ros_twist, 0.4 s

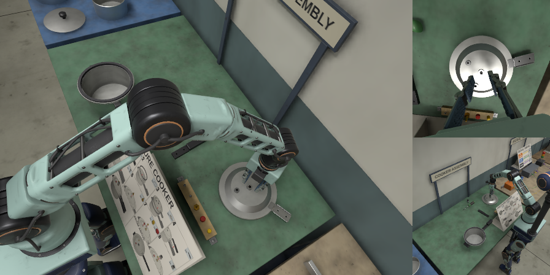R 611 -130 946, 0 0 -100, 40 -92 0, 40. Base. Camera 246 -271 1767, 32 39 -86, 86 -49 10

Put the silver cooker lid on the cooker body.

twist: {linear: {x: 0.005, y: 0.000, z: -0.067}, angular: {x: 0.00, y: 0.00, z: 0.00}}
gripper: {position: 0.040}
cmd_vel: {linear: {x: 0.000, y: 0.000}, angular: {z: 0.000}}
